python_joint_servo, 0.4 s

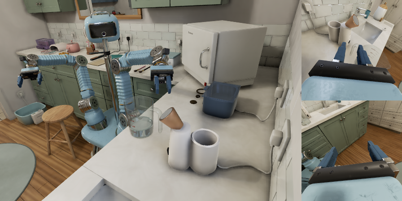R joints -21 -31 -27 104 27 68 111, 352 -292 108, 59 72 -35, 78 -63 2, 94. L joints 73 -39 -6 97 48 56 124, 221 550 185, 78 52 -34, 57 -82 5, 36. Torso joints 249. Camera 776 869 495, -72 -50 -49, -54 84 -6
right.servo_j([-0.370, -0.550, -0.477, 1.810, 0.479, 1.195, 1.934])
right.gripper.move(0.094)
left.servo_j([1.271, -0.677, -0.096, 1.696, 0.840, 0.981, 2.158])
left.gripper.move(0.036)
torso.move(0.249)

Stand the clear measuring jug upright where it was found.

right.servo_j([-0.369, -0.550, -0.475, 1.810, 0.478, 1.194, 1.936])
left.servo_j([0.949, -0.576, -0.386, 1.721, 1.010, 1.111, 1.774])
